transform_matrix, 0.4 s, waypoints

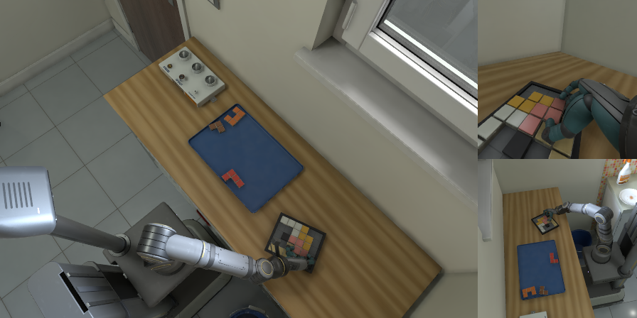R 420 -320 21, 58 25 -78, 39 -92 0, 28, tips 13 12 92, 13 69 92, 6 37 53. Base. Camera 195 -253 1119, 25 28 -93, 74 -67 0
matrix: 0.714 0.389 0.582 0.420 0.302 -0.921 0.246 -0.320 0.632 0.000 -0.775 0.021; gripper: 0.028; thumb: 0.013 0.012 0.092; index: 0.013 0.069 0.092; middle: 0.006 0.037 0.053
base: 0.000 0.000 0.000

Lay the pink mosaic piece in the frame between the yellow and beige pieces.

matrix: 0.714 0.389 0.582 0.420 0.301 -0.921 0.246 -0.320 0.632 0.000 -0.775 0.021; gripper: 0.033; thumb: 0.013 0.007 0.094; index: 0.014 0.072 0.095; middle: 0.006 0.036 0.056
